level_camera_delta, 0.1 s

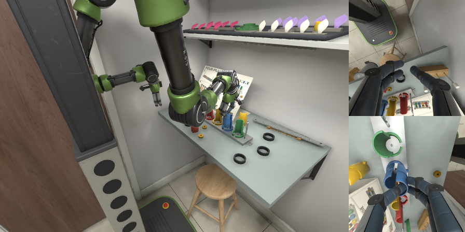R 248 498 806, -14 99 5, -83 -9 -55, 0, tips 0 -7 144, 12 6 146, -12 5 146. L -130 448 907, 7 99 8, -9 -7 99, 13, tips 0 15 146, 12 -15 147, -12 -14 147. Base. Camera 1484, -4 52 85, 100 8 0

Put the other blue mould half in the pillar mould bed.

R504504503500500500500t500510495i500492497m500492496 L500500500500500500499t500500500i500500500m500500500 B500500500
